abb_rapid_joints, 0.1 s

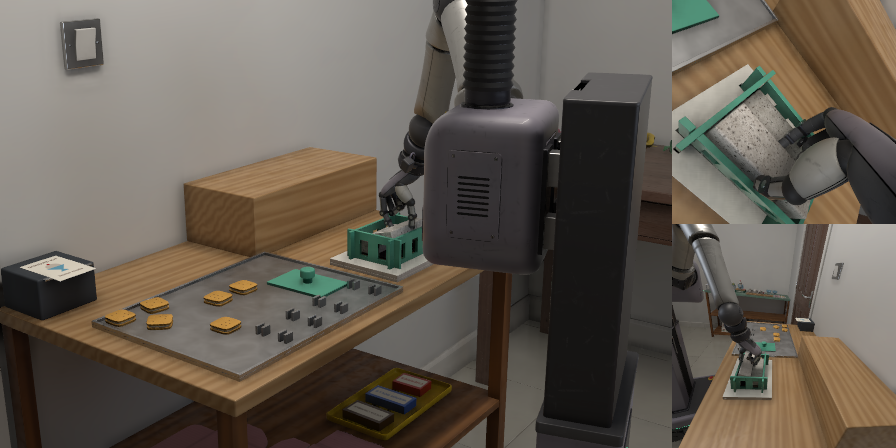R joints 155 37 -49 109 52 -17 -90, 319 -475 877, -24 9 -97, 93 -27 -26, 24, tips 13 14 104, 13 63 105, 6 38 53, -8 36 46. Torso joints 766. Base. Camera -209 1184 1421, 36 -89 -30, -93 -37 -1
MoveAbsJ [154.6,37.0,-48.8,109.3,51.6,-16.6,-90.3], vmax, fine, tool0;
g_MoveTo 24.0;
Set_thumb [12.7,13.9,104.4];
Set_index [12.6,63.0,105.4];
Set_middle [5.6,37.9,52.7];
Set_ring [-8.4,35.8,46.4];
Set_torso [766.2];
Set_base [0.0,0.0,0.0];

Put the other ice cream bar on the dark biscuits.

MoveAbsJ [154.7,37.5,-48.6,109.3,51.6,-16.2,-90.6], vmax, fine, tool0;
g_MoveTo 9.0;
Set_thumb [13.7,29.2,102.4];
Set_index [14.3,47.5,102.4];
Set_middle [5.6,37.4,53.3];
Set_ring [-8.3,35.4,46.8];
